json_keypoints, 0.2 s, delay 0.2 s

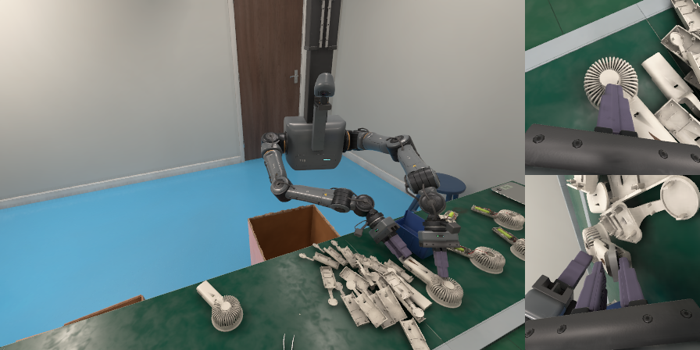R 748 165 791, 81 42 -40, -36 -18 -91, 20. L 841 231 810, 66 -4 -75, -24 -96 -17, 0. Base. Camera 1348 -307 1452, -87 1 -48, 2 100 -3
{"right": {"points": [650.5, 114.4, 839.8, 755.3, 168.4, 809.7, 740.9, 161.0, 773.0]}, "left": {"points": [761.1, 235.4, 899.6, 838.4, 221.2, 808.4, 843.3, 240.4, 811.8]}, "base": [0.0, 0.0, 0.000]}

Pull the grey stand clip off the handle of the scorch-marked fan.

{"right": {"points": [647.8, 114.8, 840.3, 752.1, 168.5, 808.7, 738.3, 161.3, 773.9]}, "left": {"points": [762.6, 234.6, 895.1, 837.3, 220.9, 801.6, 842.3, 240.0, 805.0]}}
